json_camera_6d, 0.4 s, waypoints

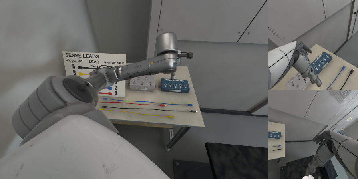R 450 -31 216, 0 63 77, 72 -54 44, 104, tips 9 -10 133, 25 112 135, 7 113 135, -11 113 131. L 229 -106 646, 22 67 71, -42 72 -55, 74, tips 9 10 133, 17 -112 134, 6 -47 80, -11 -44 71. Base. Head 46 51. Camera 707, 0 -63 -77
{"right": {"position": [0.450, -0.031, 0.216], "rotation": [-0.698, -0.553, 0.455, 0.716, -0.540, 0.442], "gripper": 0.104, "thumb": [0.009, -0.010, 0.133], "index": [0.025, 0.112, 0.135], "middle": [0.007, 0.113, 0.135], "ring": [-0.011, 0.113, 0.131]}, "left": {"position": [0.229, -0.106, 0.646], "rotation": [0.877, 0.179, -0.446, -0.425, 0.723, -0.545], "gripper": 0.074, "thumb": [0.009, 0.010, 0.133], "index": [0.017, -0.112, 0.134], "middle": [0.006, -0.047, 0.080], "ring": [-0.011, -0.044, 0.071]}, "base": [0.000, 0.000, 0.000], "head": [0.799, 0.882]}

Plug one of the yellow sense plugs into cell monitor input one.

{"right": {"position": [0.450, -0.030, 0.215], "rotation": [-0.698, -0.553, 0.456, 0.716, -0.541, 0.441], "gripper": 0.104, "thumb": [0.009, -0.010, 0.133], "index": [0.025, 0.112, 0.135], "middle": [0.007, 0.113, 0.135], "ring": [-0.011, 0.113, 0.131]}, "left": {"position": [0.199, 0.049, 0.662], "rotation": [0.845, -0.181, -0.503, -0.195, 0.771, -0.606], "gripper": 0.074, "thumb": [0.009, 0.010, 0.133], "index": [0.017, -0.112, 0.135], "middle": [0.007, -0.046, 0.081], "ring": [-0.011, -0.043, 0.072]}, "base": [0.000, 0.000, -0.001], "head": [0.798, 0.882]}
